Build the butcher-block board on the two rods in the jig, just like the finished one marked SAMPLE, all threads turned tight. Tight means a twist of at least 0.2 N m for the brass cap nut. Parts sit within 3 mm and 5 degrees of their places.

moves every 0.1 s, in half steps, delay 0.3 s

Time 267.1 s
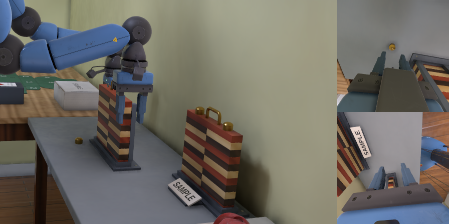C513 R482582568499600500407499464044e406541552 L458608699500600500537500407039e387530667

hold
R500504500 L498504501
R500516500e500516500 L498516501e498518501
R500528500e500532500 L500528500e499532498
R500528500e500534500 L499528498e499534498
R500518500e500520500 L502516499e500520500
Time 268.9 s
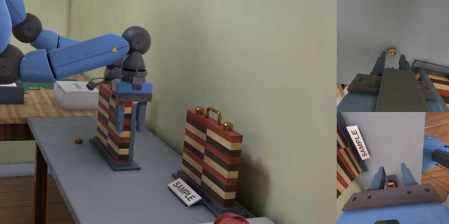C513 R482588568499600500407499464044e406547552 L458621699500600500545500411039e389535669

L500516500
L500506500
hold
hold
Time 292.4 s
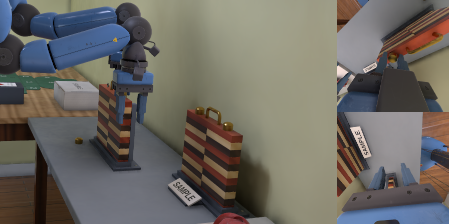C513 R482582568499600500407499464044e406541552 L473575619500600500536500593025e395527636

L500500500500528500500
L500500500500556500500
L500500500500582500500
L500500500500600500500
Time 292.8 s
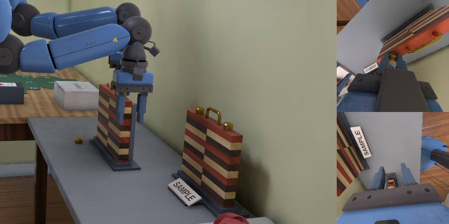C513 R482582568499600500407499464044e406541552 L473575619500600500545500589024e395527636

L500500500500608500500
L500500500500610500500
L498500501500610500500
L498500501498608501500
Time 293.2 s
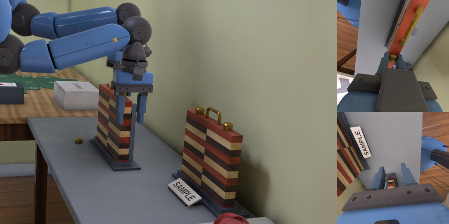C513 R482582568499600500407499464044e406541552 L473575619500600500593500538024e395527636

L500500500498608501500
L497500500500610500500
L497500500500610500500
L500500500498610501500
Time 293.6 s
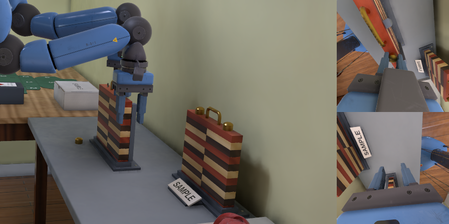C513 R482582568499600500407499464044e406541552 L473575619499600500590501457024e395526636

L500502500498610501500
L498502501500610500500
L498502501500610500500
L498502501498608501500
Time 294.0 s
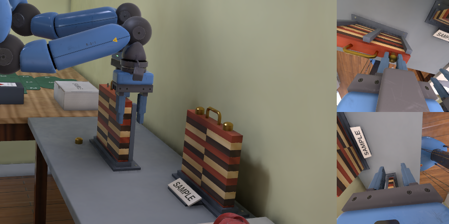C513 R482582568499600500407499464044e406541552 L473575619499600500538500407024e395526636

L498502501498608501500
L498502501500610500500
L498502501500610500500
L498502501498610501500
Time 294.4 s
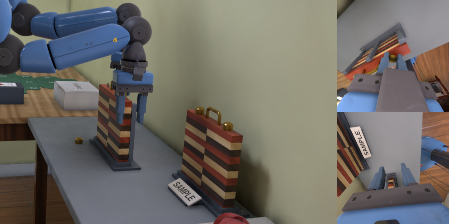C513 R482582568499600500407499464044e406541552 L473575619499600500448500415024e395526636

L498502501498610501500
L498502501500610500500
L498502501500610500500
L498502501500608500500
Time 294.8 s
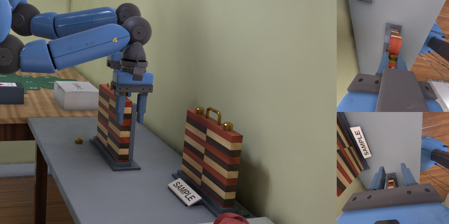C513 R482582568499600500407499464044e406541552 L473575619500600500404500472024e395526636

L498502501500608500500
L498502501500610500500
L498502501498610501500
L498502501498606501500
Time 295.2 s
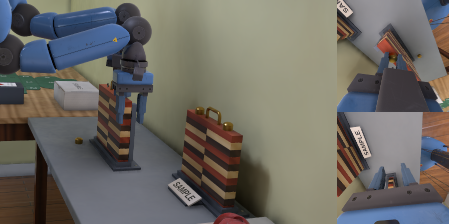C513 R482582568499600500407499464044e406541552 L473575619500600500421500561024e395527636

L498502501500590500500
L498502501500570500500
L500502500500540500500
hold
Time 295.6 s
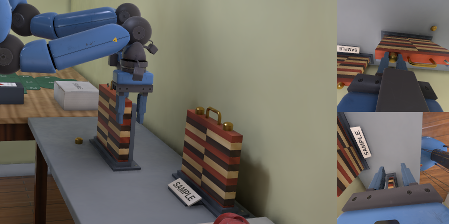C513 R482582568499600500407499464044e406541552 L473575619500600500479500598024e395527636

hold
L500502500500500500510
L500502500500500500507
hold
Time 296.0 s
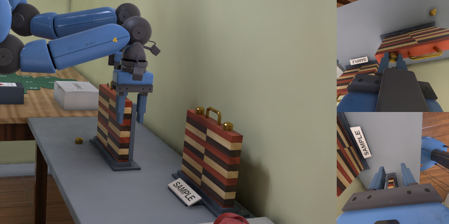C513 R482582568499600500407499464044e406541552 L473575619500600500504500600024e395527636

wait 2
L500498500
L498498501500494500500
L498498501500472500500
L500498500500444500500
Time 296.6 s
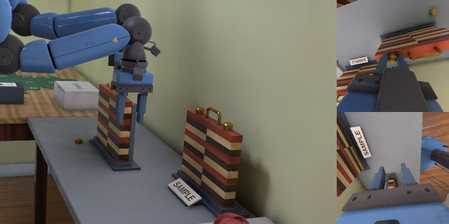C513 R482582568499600500407499464044e406541552 L473576619500600500504500600031e395527636

L500500500500418500500
L500500500500400500500
L500500500502392499500
L500498500502390499500
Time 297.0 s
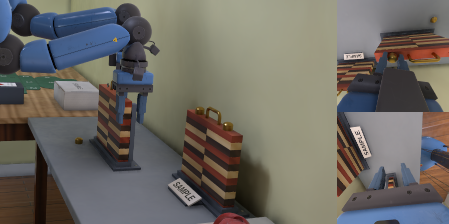C513 R482582568499600500407499464044e406541552 L472575620500600500474500597031e395527636

L499500498500390500500
L499500498500392500500
L500500500500392500500
L500498500500390500500
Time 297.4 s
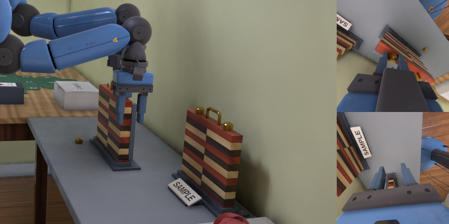C513 R482582568499600500407499464044e406541552 L473575620500600500417500556031e395527636

L500498500500390500500
L500500500500390500500
L498500501500392500500
L498498501500392500500
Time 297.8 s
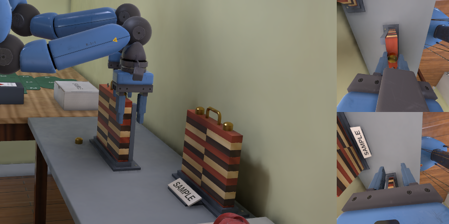C513 R482582568499600500407499464044e406541552 L472575619500600500403500476031e395527636

L500500500501390502500
L500500500501390502500
L500498500500390500500
L500500500500392500500
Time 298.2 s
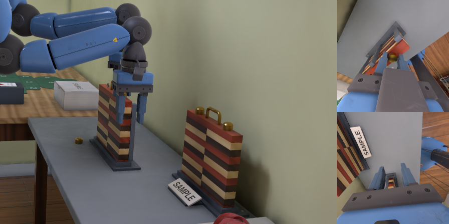C513 R482582568499600500407499464044e406541552 L472575620500600500453500412031e395527636

L499500498500392500500
L499498498502390499500
L500500500502390499500
L500500500500390500500
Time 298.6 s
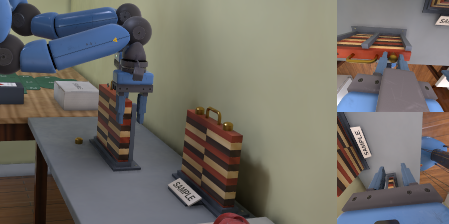C513 R482582568499600500407499464044e406541552 L473575620499600500534500406031e395526636

L500500500500392500500
L500498500500392500500
L500498500500390500500
L498500501502390499500
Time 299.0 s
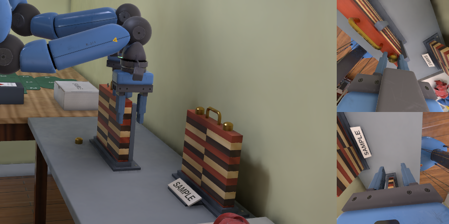C513 R482582568499600500407499464044e406541552 L472575619499600500596501472031e395527636

L498500501502390499500
L499500498500394500500
L500500500500410500500
L500500500500430500500
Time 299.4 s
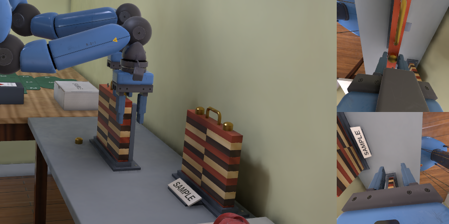C513 R482582568499600500407499464044e406541552 L472575620500600500585500553031e395527636

L500498500500460500500
hold
hold
hold
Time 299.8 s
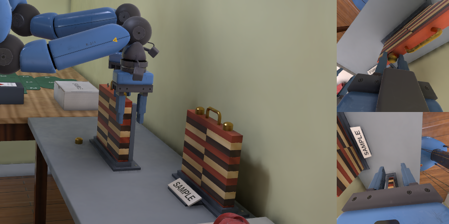C513 R482582568499600500407499464044e406541552 L473575619500600500538500592031e395527636

L500500500500500500469
hold
hold
hold
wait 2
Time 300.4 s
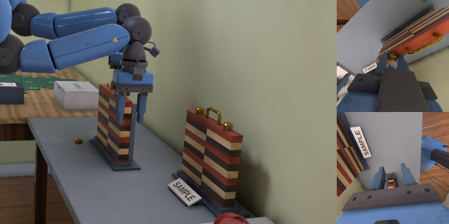C513 R482582568499600500407499464044e406541552 L473575620500600500536500593031e395527636

L500500500500516500500
L500500500500542500500
L500500500500570500500
L500500500500592500500
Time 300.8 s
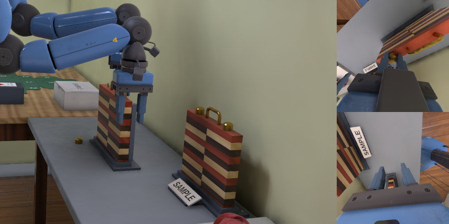C513 R482582568499600500407499464044e406541552 L473575619500600500538500593025e395527636

L500500500500604500500
L500500500500608500500
L498500501500610500500
L498500501498610501500
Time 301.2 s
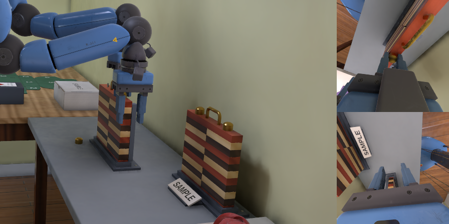C513 R482582568499600500407499464044e406541552 L473575619500600500576500565025e395527636

L500500500498610501500
L497500500500608500500
L497500500500608500500
L500500500498610501500
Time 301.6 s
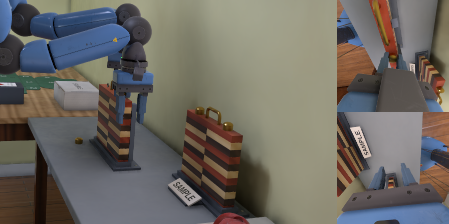C513 R482582568499600500407499464044e406541552 L473575619500600500597500476025e395527636

L500500500498610501500
L498500501500608500500
L498500501500608500500
L498500501500610500500
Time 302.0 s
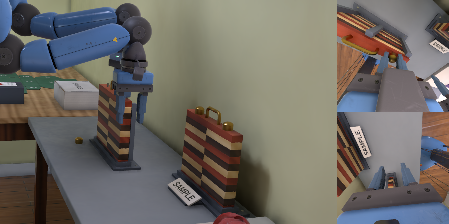C513 R482582568499600500407499464044e406541552 L473576619499600500548500412025e395526636

L498500501500610500500
L498500501498608501500
L498500501498608501500
L498500501500610500500
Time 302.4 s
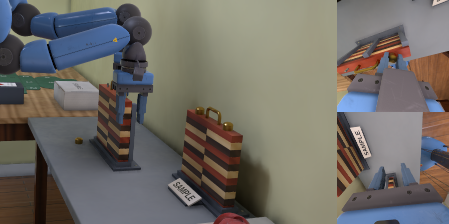C513 R482582567499600500407499464044e406541552 L473576619499600500467500406025e395527636

L498500501500610500500
L498500501500610500500
L498500501500610500500
L498500501500610500500
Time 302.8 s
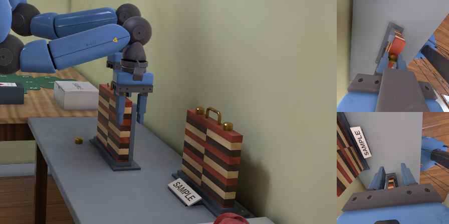C513 R482582568499600500407499464044e406541552 L473576619500600500408500461025e395527636

L498500501498610501500
L498500501498610501500
L498500501500610500500
L498500501500610500500
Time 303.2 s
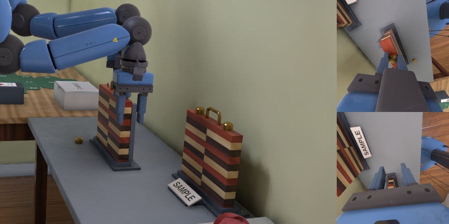C513 R482582568499600500407499464044e406541552 L473576619500600500409500542026e395527636

L499500498500590500500
L498500501500556500500
L498500501500532500500
L498500501500524500500
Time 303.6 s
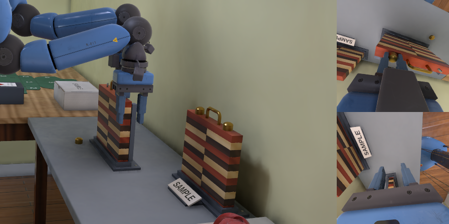C513 R482582568499600500407499464044e406541552 L473576619500600500468500595026e395527636

L498500501500522500500
L500500500500522500500
L500500500500516500500
L500500500500508500500
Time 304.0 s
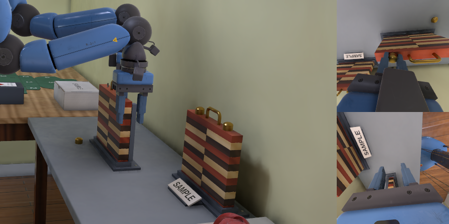C513 R482582568499600500407499464044e406541552 L472576619500600500493500600025e395527636

hold
hold
L498500501500500500510
L498500501500500500507
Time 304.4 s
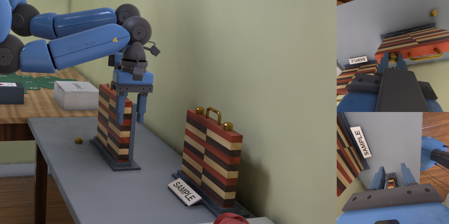C513 R482582568499600500407499464044e406541552 L473576619500600500502500600025e395527636

hold
hold
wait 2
L500498500500488500500
L502498499500464500500
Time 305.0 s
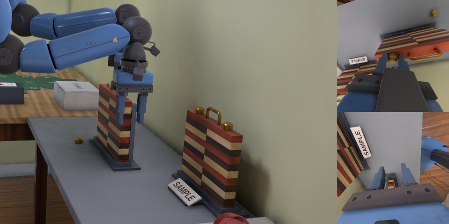C513 R482582568499600500407499464044e406541552 L472576620500600500502500600032e395527636

L502498499500438500500
L500500500500418500500
L498500501500416500500
L498500501500428500500
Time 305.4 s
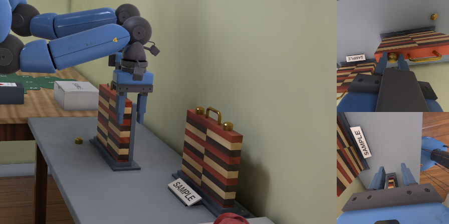C513 R482582568499600500407499464044e406541552 L473576620500600500490500599032e395527636

L500498500500452500500
L499498498501480502500
L499500498
L500500500500500500500
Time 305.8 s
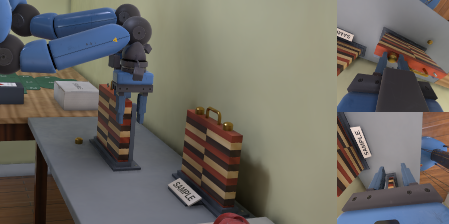C513 R482582568499600500407499464044e406541552 L473576620500600500436500577032e395527636

hold
hold
L500500500500500500468
hold
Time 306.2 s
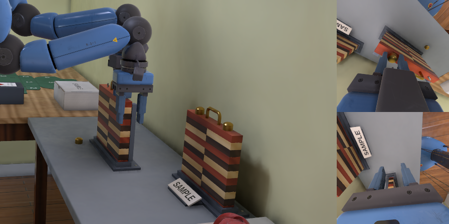C513 R482582568499600500407499464044e406541552 L473576620499600500429499571032e395527636

hold
hold
L498498501500504500500
L498498501500524500500
L498498501500550500500
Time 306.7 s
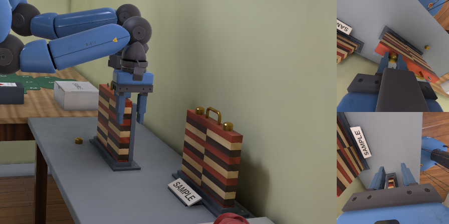C513 R482582568499600500407499464044e406541552 L473576619499600500429500571025e395527636

L497498500500572500500
L499498498500586500500
L498500501500580500500
L498500501500562500500
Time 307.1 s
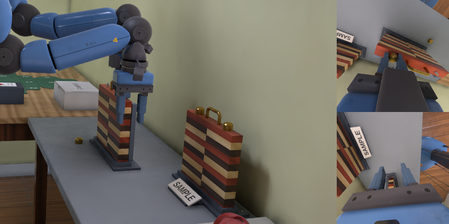C513 R482582568499600500407499464044e406541552 L473576619500600500449500586025e395527636

L498500501500534500500
L500500500500512500500
hold
hold
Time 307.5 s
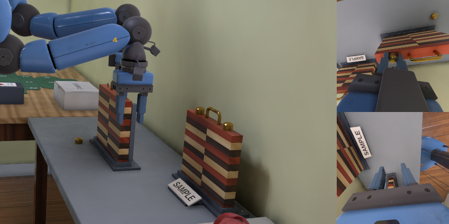C513 R482582568499600500407499464044e406541552 L473576619500600500499500600025e395527636

hold
L498500501500500500515
hold
hold
hold
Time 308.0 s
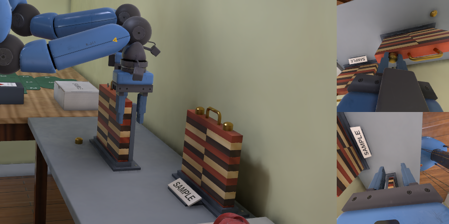C513 R482582568499600500407499464044e406541552 L473576619500600500501500600025e395527636

L500498500
hold
L500490500
L500474500
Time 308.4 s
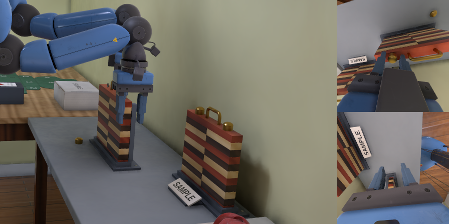C513 R482582568499600500407499464044e406541552 L472576620500600500501500600040e395527636

L497456500500494500500
L493444501500484497500
L484452503500464497500
L474476507499442498500
